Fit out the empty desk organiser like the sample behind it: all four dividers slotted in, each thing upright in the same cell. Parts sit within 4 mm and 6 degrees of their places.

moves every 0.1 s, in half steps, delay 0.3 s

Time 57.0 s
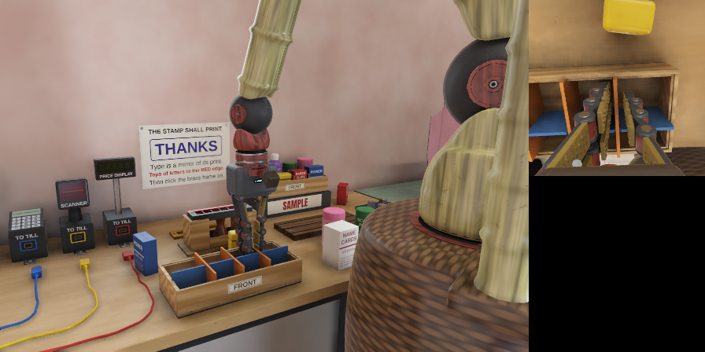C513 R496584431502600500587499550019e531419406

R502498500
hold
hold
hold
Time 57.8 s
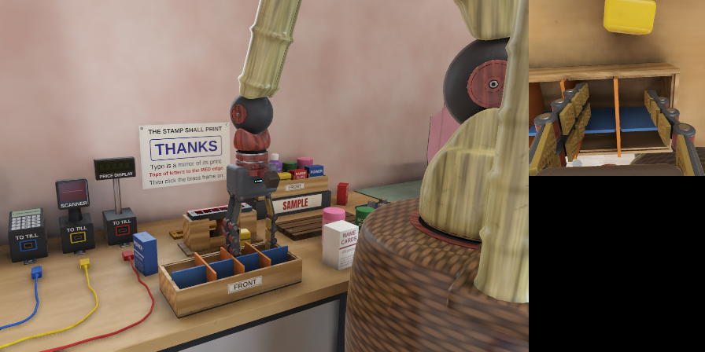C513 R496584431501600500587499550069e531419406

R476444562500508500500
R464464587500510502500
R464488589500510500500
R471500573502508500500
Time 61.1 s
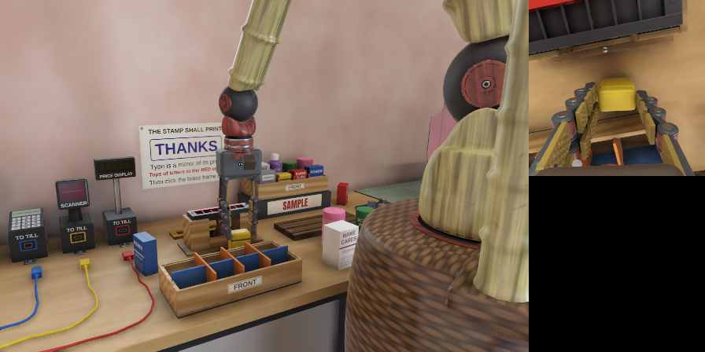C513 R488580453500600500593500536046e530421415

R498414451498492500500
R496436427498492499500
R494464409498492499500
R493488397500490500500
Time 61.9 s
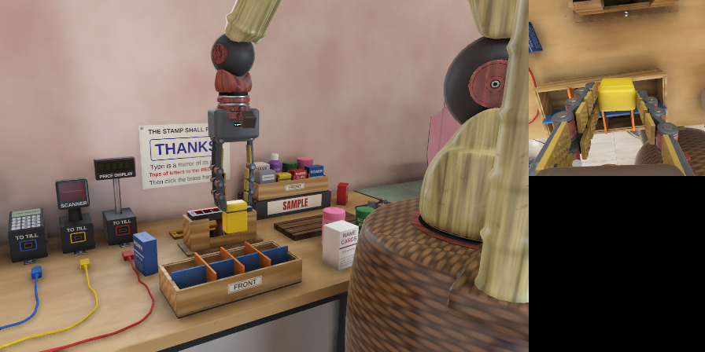C513 R486558434500600501590499544046e542407396

R498520441
R500518467498498500500
R501510487
R503502497
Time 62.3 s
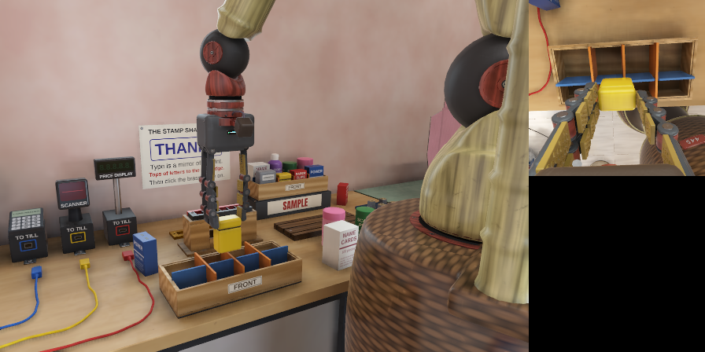C513 R485559414500600501587499549046e542406388

hold
hold
R504502499
R504508499
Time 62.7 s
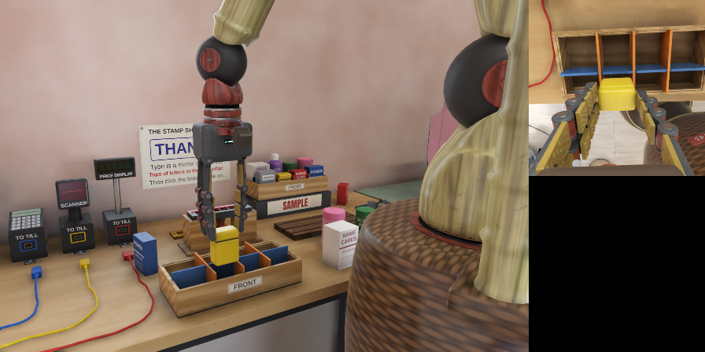C513 R484562410500600501586500550046e540407387

R504514501
R502516501
R502528501
R504540499
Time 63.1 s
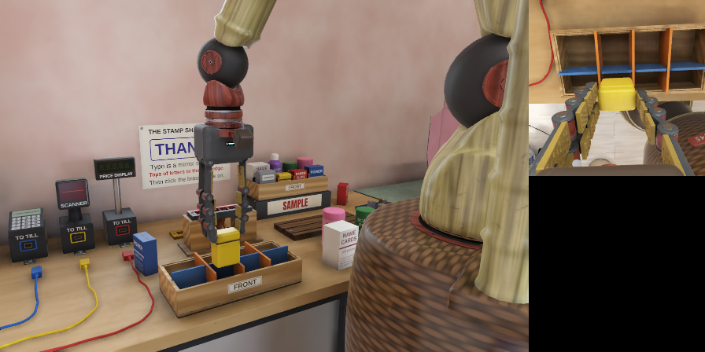C513 R485563409500600501586499550046e540407388

R504548499
R502544500
R502534500
R502520500
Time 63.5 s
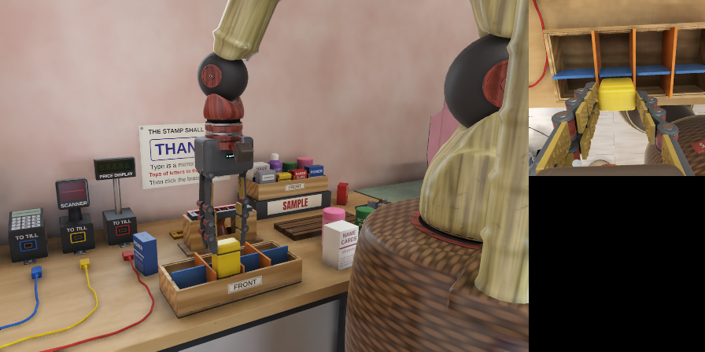C513 R485569410501600501586499550046e535410389

R504508499
hold
hold
R502500501500500500511
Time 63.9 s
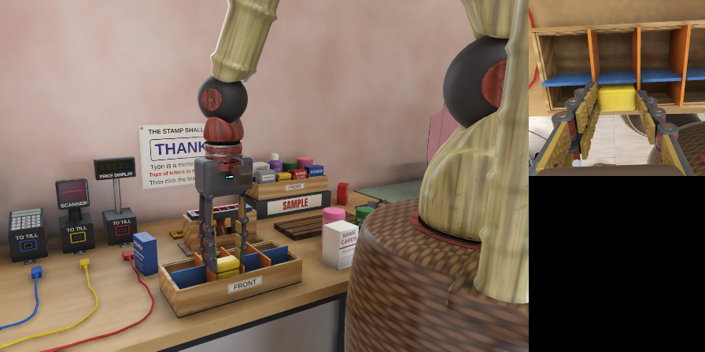C513 R485577409500600501586499550046e529415392

hold
hold
hold
hold
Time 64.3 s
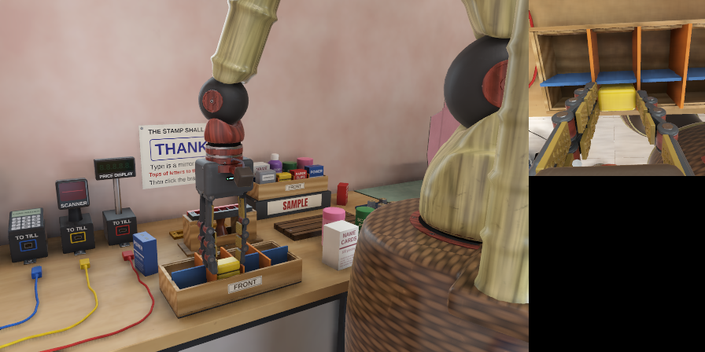C513 R485578409500600501586500550046e529415392

hold
hold
hold
R504494499
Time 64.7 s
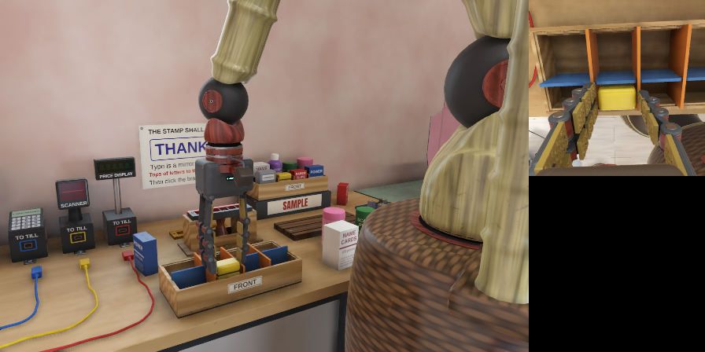C513 R485578410500600500586500550054e529415392

R504474501
R506448507
R516422525500502500500
R528412547500506500500
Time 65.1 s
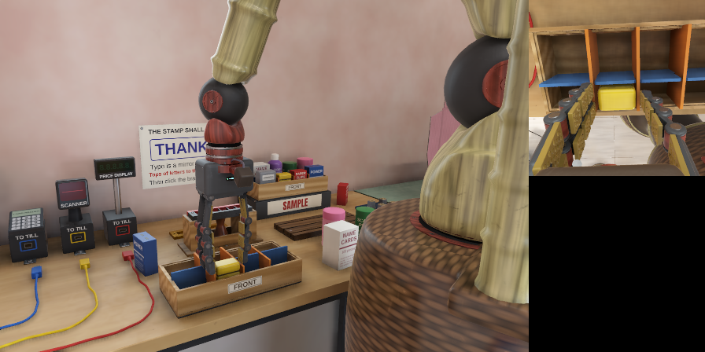C513 R485578410500600500586500550057e529415392

R540420571500510500500
R548434587500514500500
R554450596500516498500
R555460600500518498500
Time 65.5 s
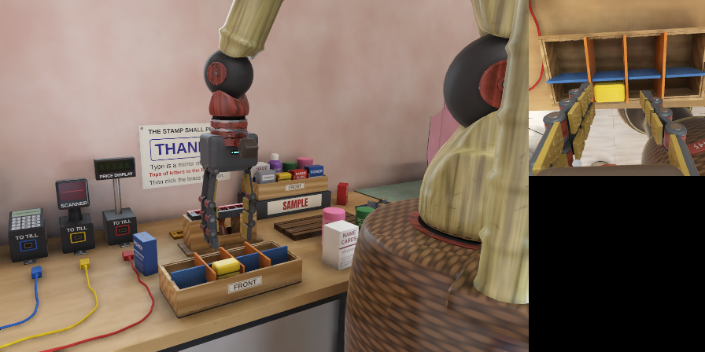C513 R487565414500600501587500549057e540407390

R558470601501518498500
R558474603502518500500
R561480605502518500500
R561484605501518498500
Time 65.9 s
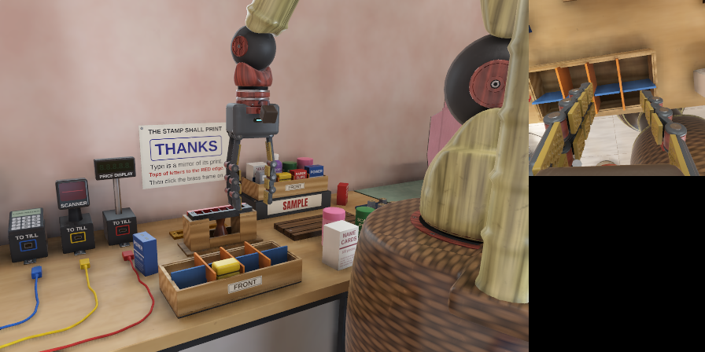C513 R497554432499600499592501540057e550403393

R559486605501518498500
R559488605501518498500
R561492606502518500500
R561494605502520500500
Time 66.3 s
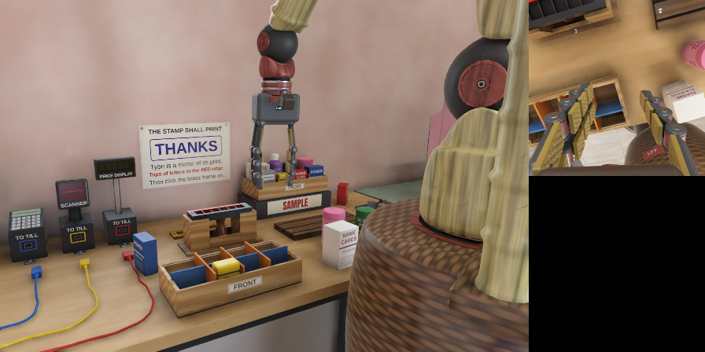C513 R508550452499600499596501528057e555403399

R561496605504520499500
R559496605503518497500
R558498603501518498500
R558498603501518498500
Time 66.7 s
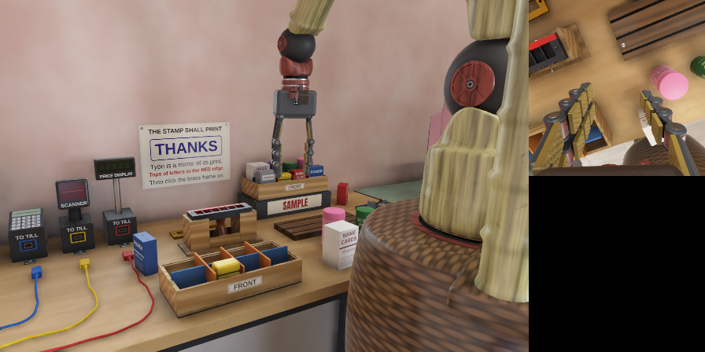C513 R520549473499600499599501515057e557405409

R560498603502518500500
R561496605502518500500
R558498603502518500500
R558498601502518500500
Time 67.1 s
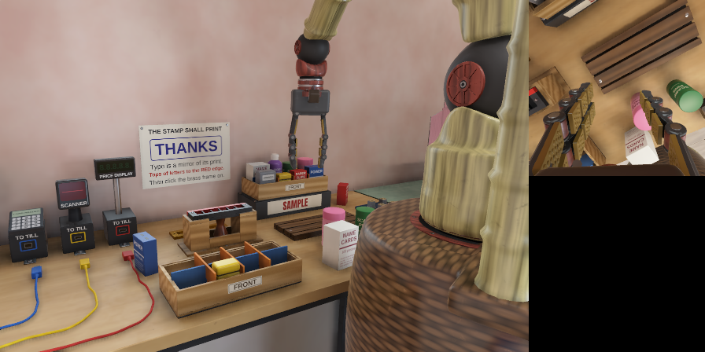C513 R531548494499600499600501503057e559409421

R556498602502518500500
R558496601501518498500
R558496601501518498500
R557498599502518500500
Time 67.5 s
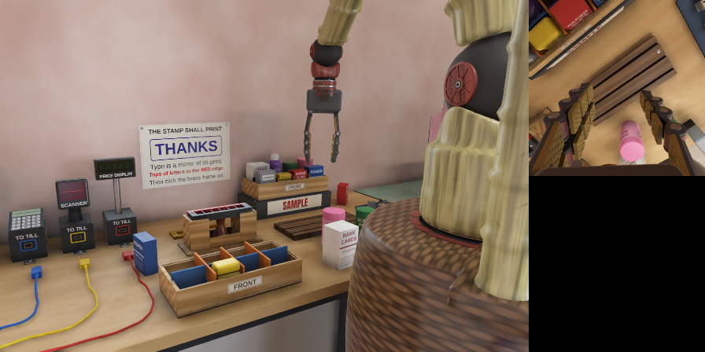C513 R542549515499600499600501490057e563415434

R555498600502518500500
R555502600502518500500
R552522592502516500500
R547548581502516500500
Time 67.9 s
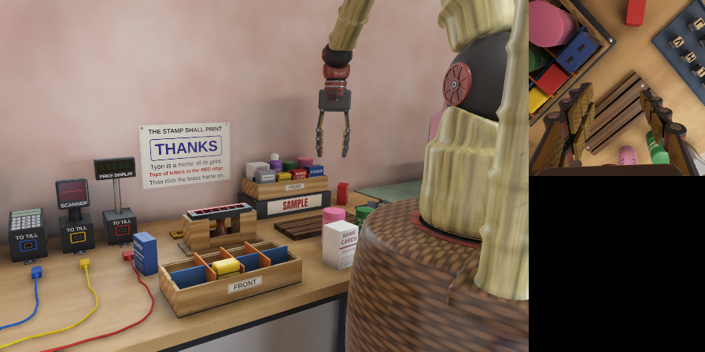C513 R554549536499600499598500478057e567424448

R535574559502514500500
R522588538504510499500
R510582516
R503560503
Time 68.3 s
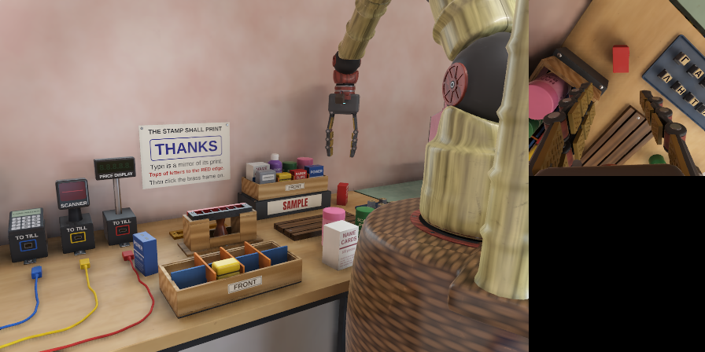C513 R564553556499600498594500466057e571438461

R499530496502500500500
hold
hold
hold
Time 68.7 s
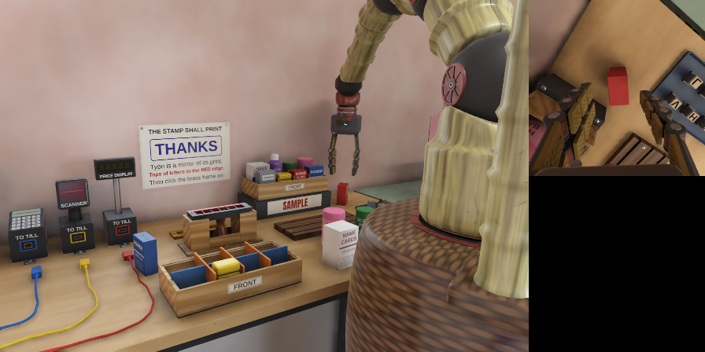C513 R568570561499600499593500462057e572449469

hold
hold
R499496494
hold
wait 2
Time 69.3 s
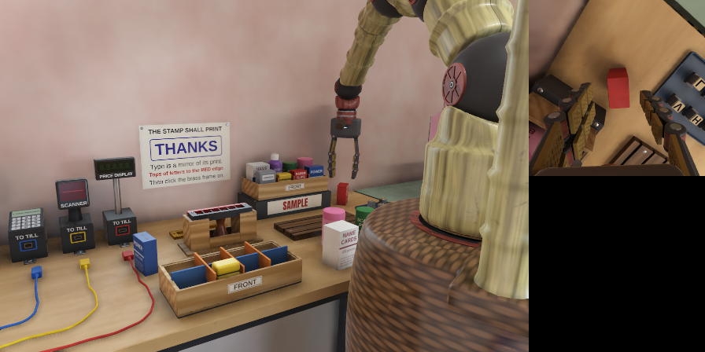C513 R567571561500600499593500462057e572450469

hold
R503514495500498500488
R504530493500496500500
R504540493500496500500
R501528498
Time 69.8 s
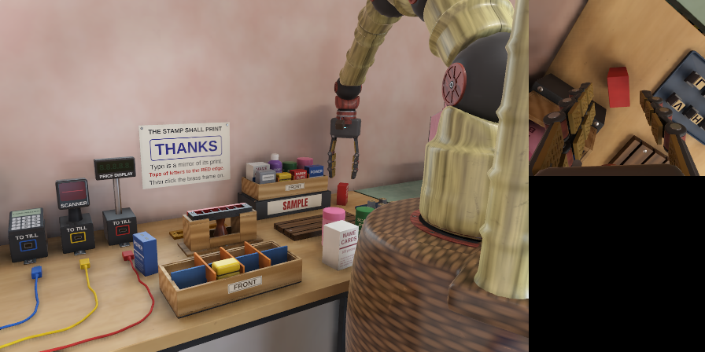C513 R567571561500600499593500462057e572450469

R500514498
R500502498
hold
hold
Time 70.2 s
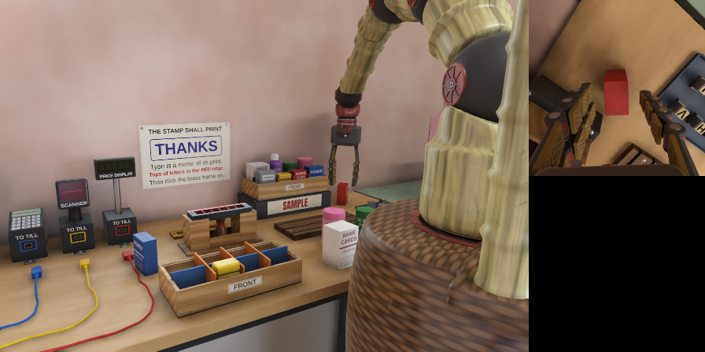C513 R568578560500600499593500464054e572453470

hold
hold
R501496496500500500480
hold
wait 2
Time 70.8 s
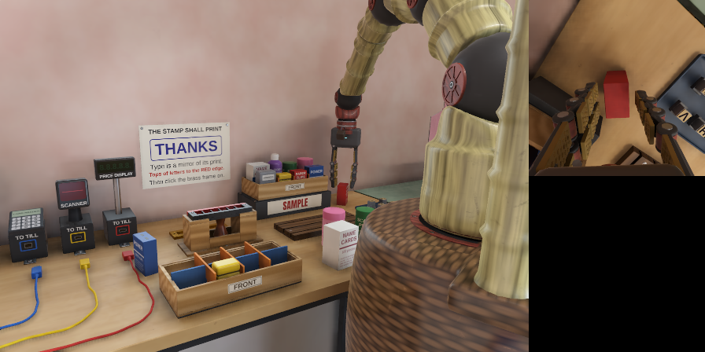C513 R568579560500600499593500464045e572454471

hold
R500496498
hold
hold
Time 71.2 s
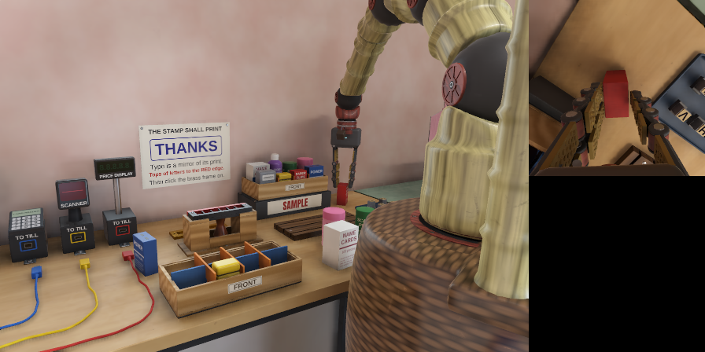C513 R568579560500600499593500464030e572454471

R500484498502500500495
R499462496
R499430494
R497402486500502500500
R488394470498506500500
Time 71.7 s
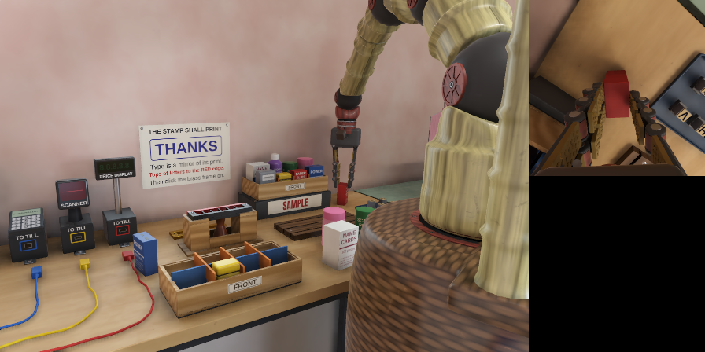C513 R568579560500600499593500464029e572453470

R474406443498510500500
R461438417498512500500
R451466401500514500500
R447490392498516500500
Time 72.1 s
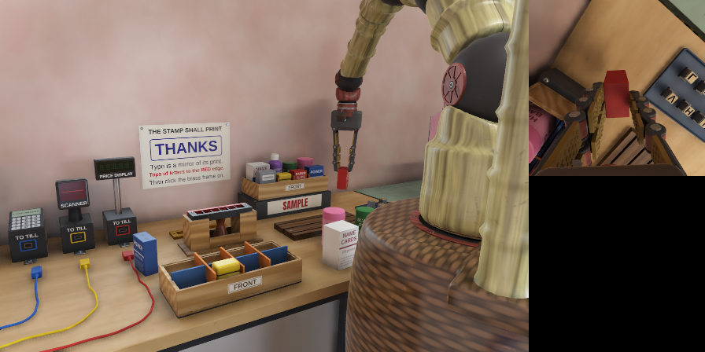C513 R567562558500600500593500463029e572442464

R446498390498516500500
R449498391499516502500
R448496389499514502500
R448496389498514500500
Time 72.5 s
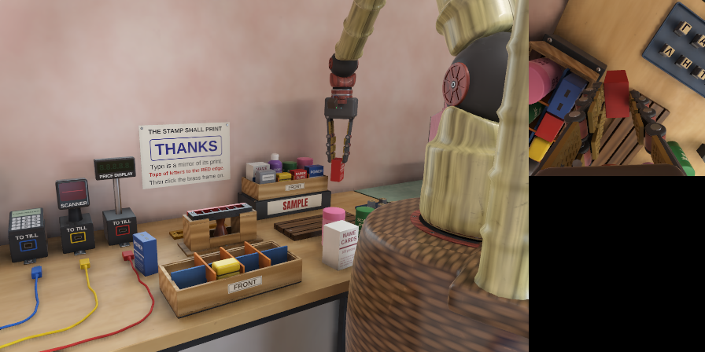C513 R558554540500600501589500454029e568428451

R446496390498516500500
R446498390498516500500
R446496390497516503500
R447496392499514502500
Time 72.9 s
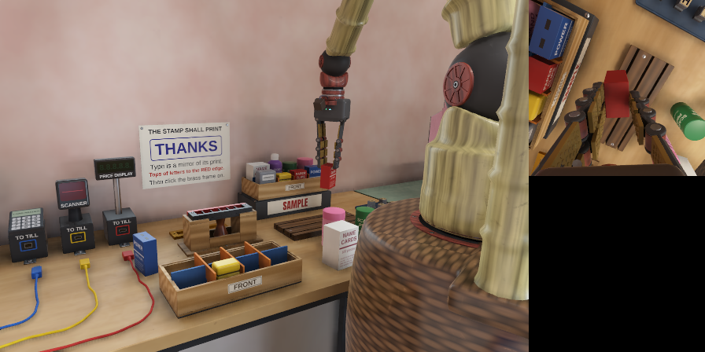C513 R547554518500600501583501445029e564418437

R449496391499514502500
R448498389498514500500
R446496390498516500500
R446498390498516500500
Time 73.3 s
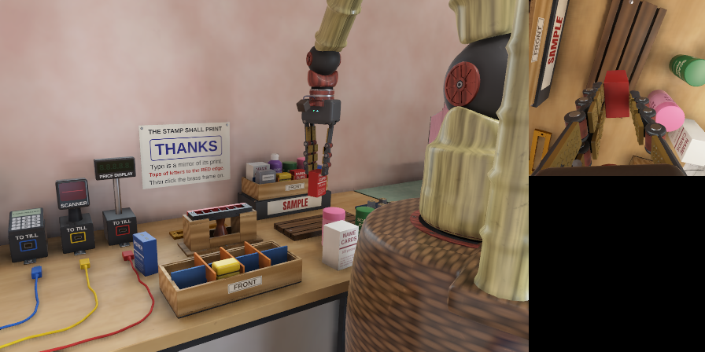C513 R536554496499600501577501436029e560411424

R447498392499516502500
R447498392497514503500
R447498392497514503500
R446500390497516503500
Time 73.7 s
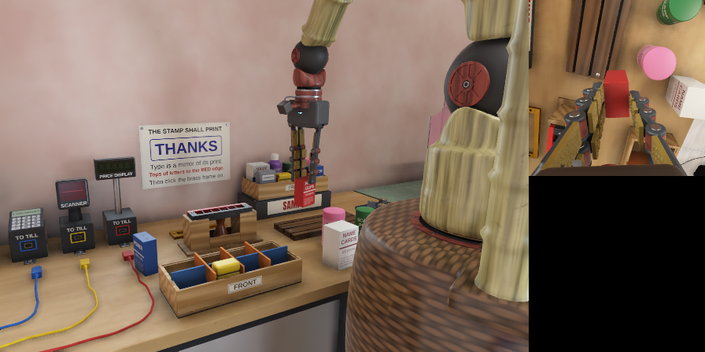C513 R526554475500600501570501428029e557407411

R446502390499516502500
R447502392499514502500
R447504392497514503500
R447508394497514503500
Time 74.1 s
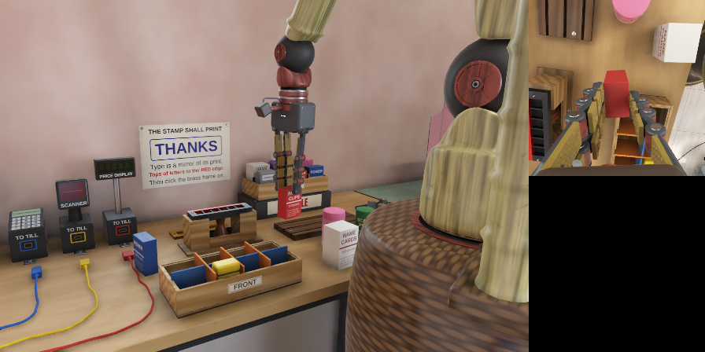C513 R515555453499600500561501421029e556404400

R450512395496512501500
R455516410
R467520434
R482518461497502503500
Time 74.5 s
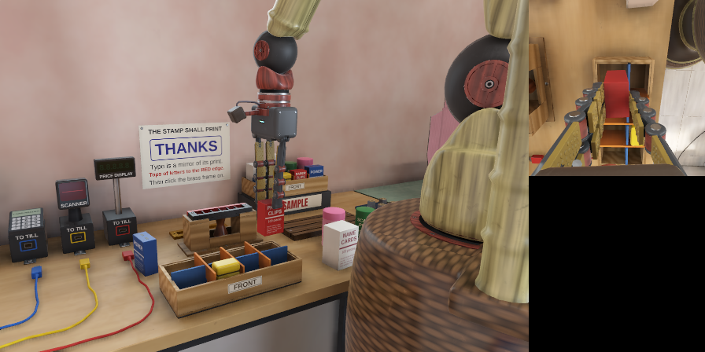C513 R504556431499600501553501415029e554403392

R494508485
hold
R502496501
hold
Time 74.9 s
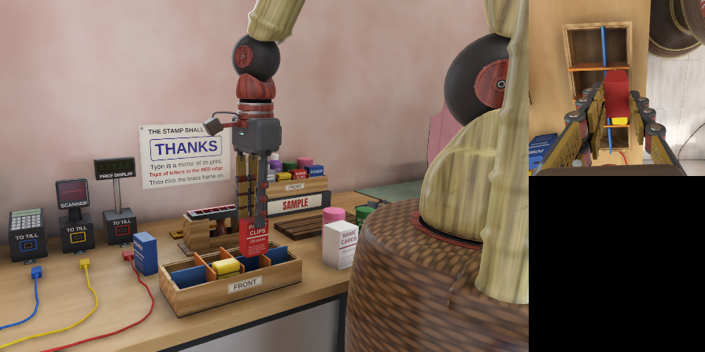C513 R497561417499600500550500414029e549404388

hold
hold
R502496501
R503496503
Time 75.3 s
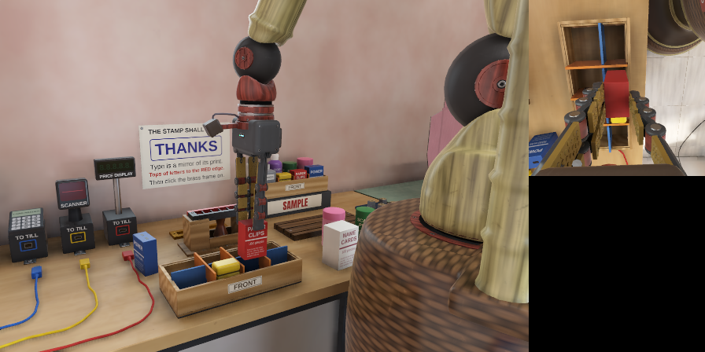C513 R497561416498600499550500413029e549404389

hold
hold
hold
R502504500
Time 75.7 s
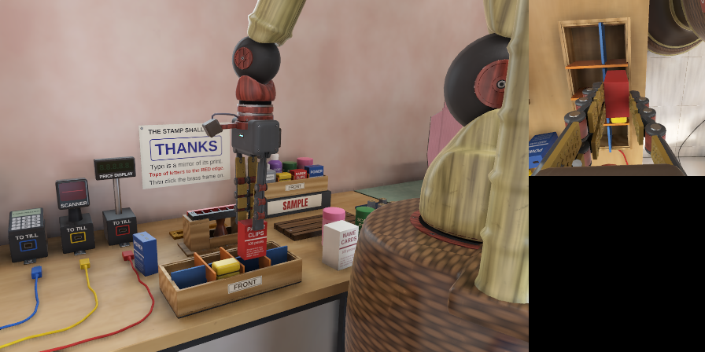C513 R497561416498600499550500413029e549404389

R502510500
R504516499
R502518500
R502530500
R502542500
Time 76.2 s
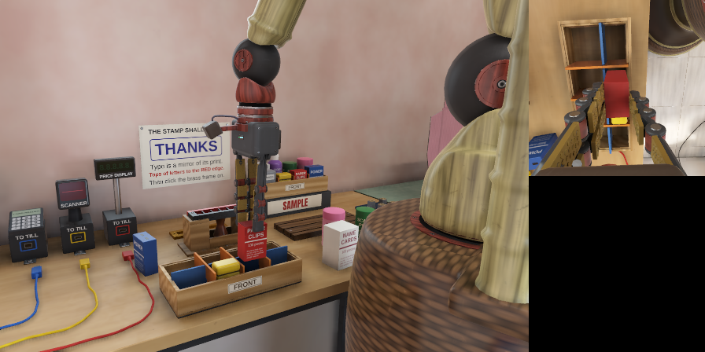C513 R497562417499600499550500413029e548405389

R502550500
R502548501
R504536501
R504522501
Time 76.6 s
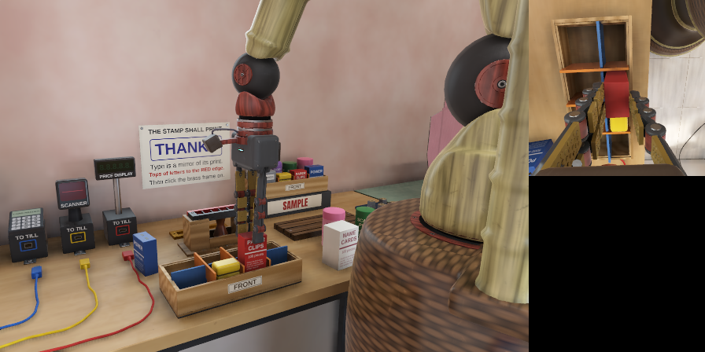C513 R497569416499600499550500413029e543408392

R504508499
hold
R504502499
hold
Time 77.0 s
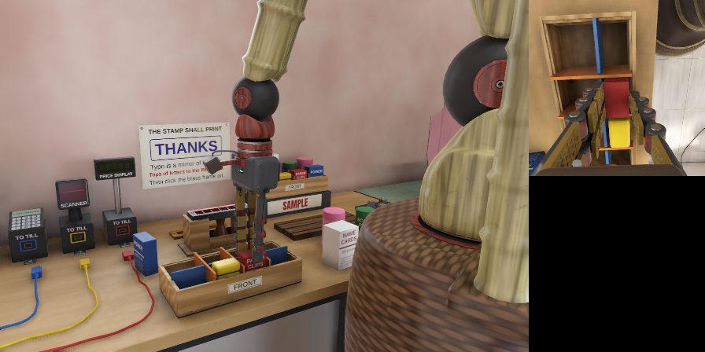C513 R497577417499600499550500413029e537413395

hold
R502498500
hold
hold
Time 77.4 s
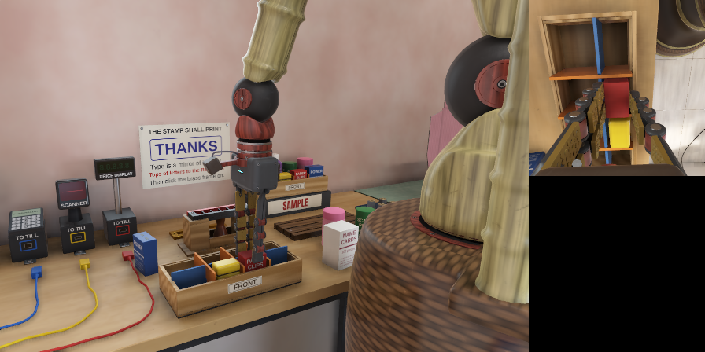C513 R497577417499600499550500413029e536413395

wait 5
R502498500500500500522
hold
hold
hold
hold
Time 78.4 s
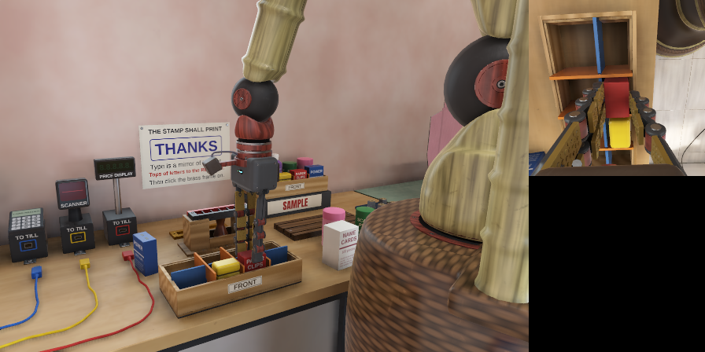C513 R496577417499600500550500413029e537413395

hold
hold
hold
R502492501
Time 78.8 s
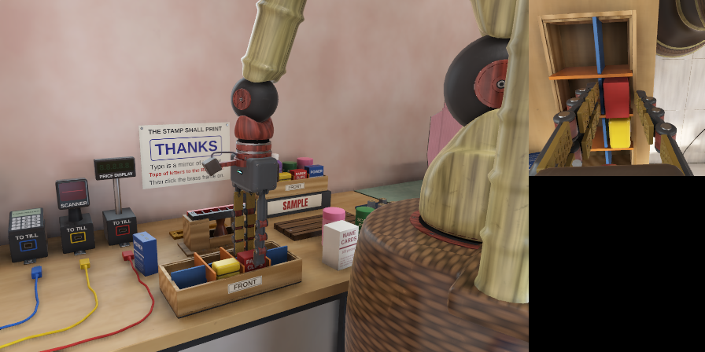C513 R496577417499600499550500413048e536413395

R497476503500498502500
R487460505500492502500
R467460510500476500500
R449470517500460500500
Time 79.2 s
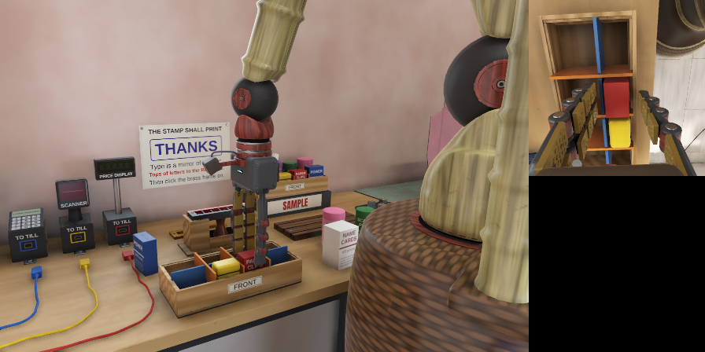C513 R496576417499600499550500413051e537413395

R441482519500450500500
R443488520502448500500
R447490519502446500500
R449492517500446500500
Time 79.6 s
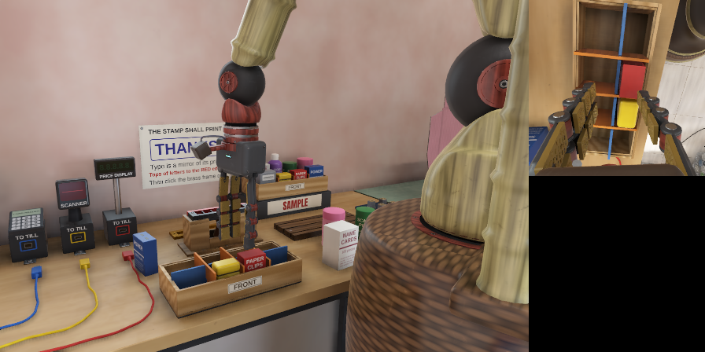C513 R489570419498600499566501425051e538410394

R449492517500446502500
R449494519500446502500
R449496519502446500500
R447496517502446500500
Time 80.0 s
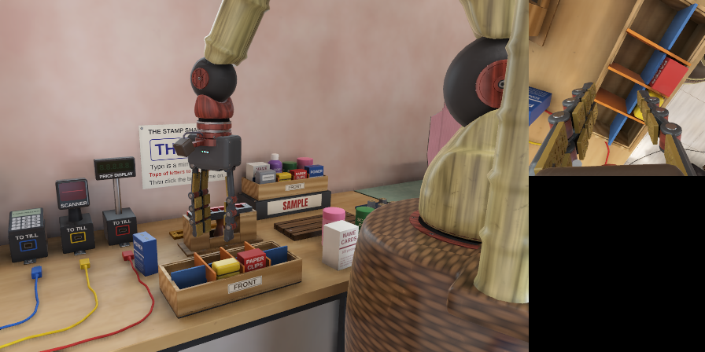C513 R477569423499600499589500454051e532413396

R447496517502446500500
R447496517500446502500
R449498519500446502500
R447496519500446502500
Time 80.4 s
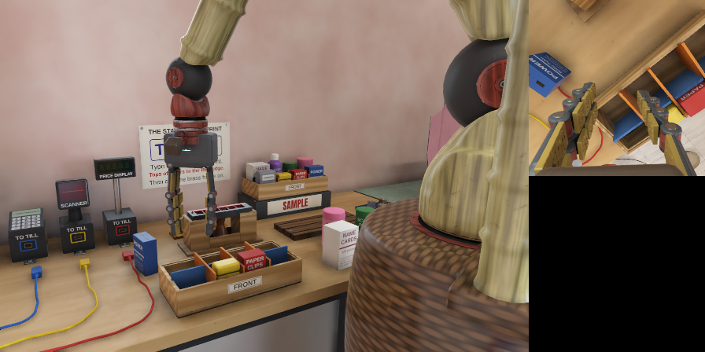C513 R466569426500600499600500491051e525416398

R447496519502446500500
R447498517502448500500
R447498517502448500500
R445496518502450500500
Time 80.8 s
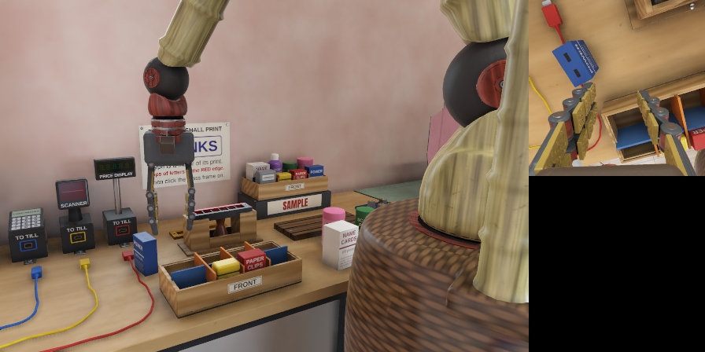C513 R455568430500600499596500529051e519420400

R449498517500462500500
R456498515500478502500
R476498510500490502500
hold
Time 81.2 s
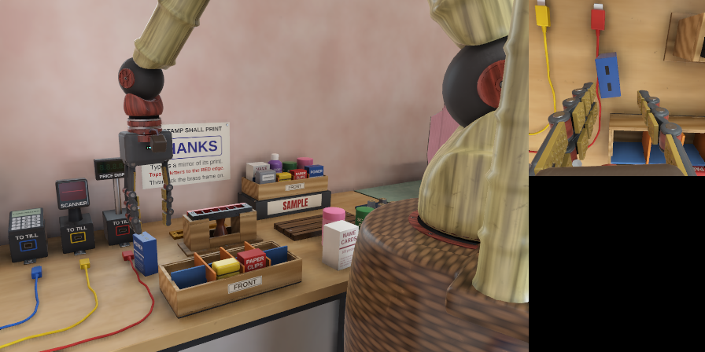C513 R443569434501600500580499561051e512424402

hold
hold
hold
R507514502500504500494
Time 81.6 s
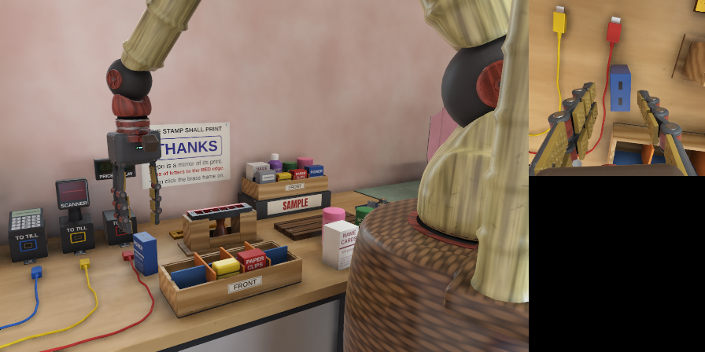C513 R438569435501600500575499566051e508427403

R511528503500506500500
R511536503500506500500
R505528503500504502500
R504526501
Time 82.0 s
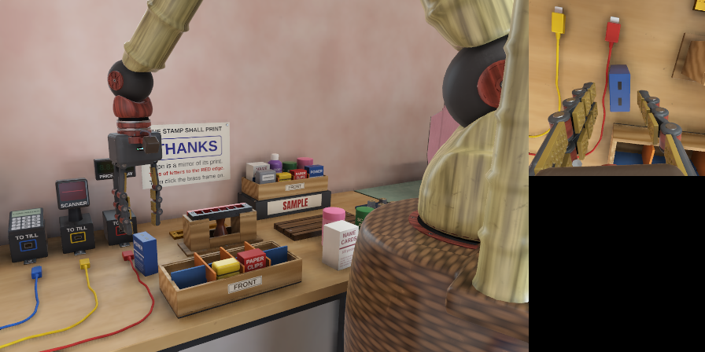C513 R439571435501600500576499565051e508428404

R502522500
hold
R502502500
hold
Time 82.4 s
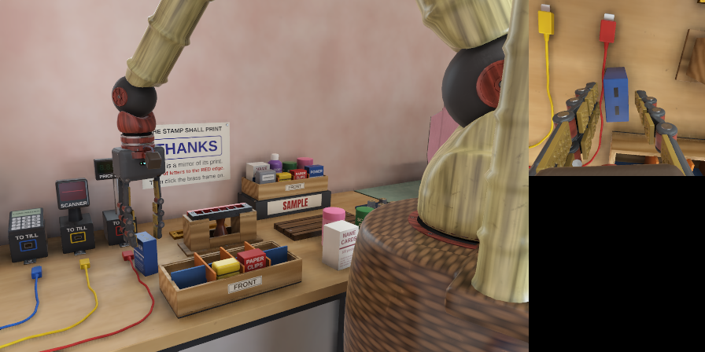C513 R440578436500600500578499563045e506431405

hold
hold
R502496501500500500480
hold
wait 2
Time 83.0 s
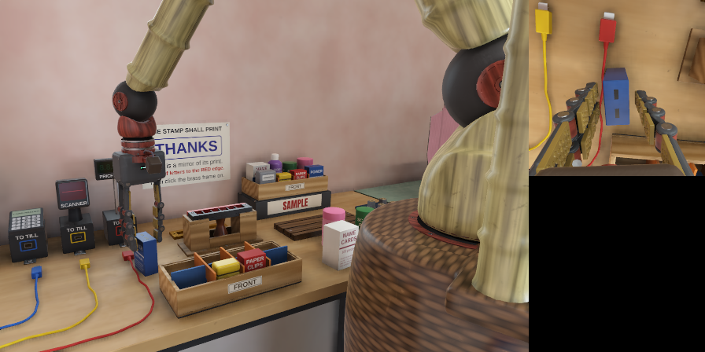C513 R440579436500600501578499563045e505432405

R504496499
hold
hold
hold
